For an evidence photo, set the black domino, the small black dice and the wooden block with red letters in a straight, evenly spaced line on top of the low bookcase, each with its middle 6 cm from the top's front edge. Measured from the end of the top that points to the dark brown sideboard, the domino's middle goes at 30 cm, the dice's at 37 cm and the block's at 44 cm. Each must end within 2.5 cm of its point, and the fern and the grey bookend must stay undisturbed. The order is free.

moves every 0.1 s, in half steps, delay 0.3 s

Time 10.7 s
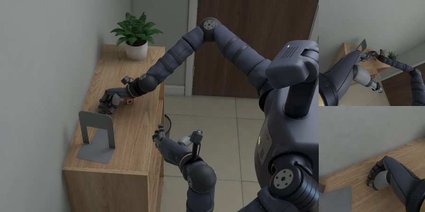C542 R440785564450573453431500573011t516528625i515565625m506544574r490540566l479539560e543716604 L510723474527523594596489475096t515512623i521394624m504394625r487393622l472396602e527789411

Rt499502499i500498499
Rt499506498i501494498m500500499r500500499l500500499
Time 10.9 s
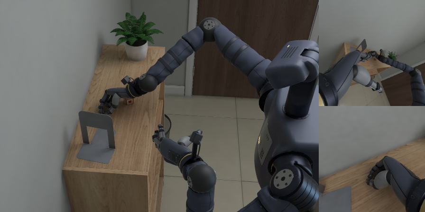C542 R440785564450573453431499573007t516531625i515563626m506544574r490540566l479539560e543716604 L510723474527523594596489475096t515512623i521394624m504394625r487393622l472396602e527789411

Rt499510496i501490496m500500497r500500497l501500497
Rt499513496i501489496
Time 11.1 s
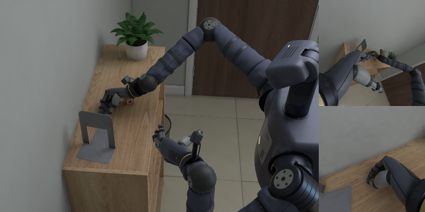C542 R440785564450573453431500573005t517532625i516561626m506544574r490540566l479539560e543716604 L510723474527523594596489475096t515512623i521394624m504394625r487393622l472396602e527789411

R500504500m500500497r500500497l501501497
Rm500500497r500500497l501501497
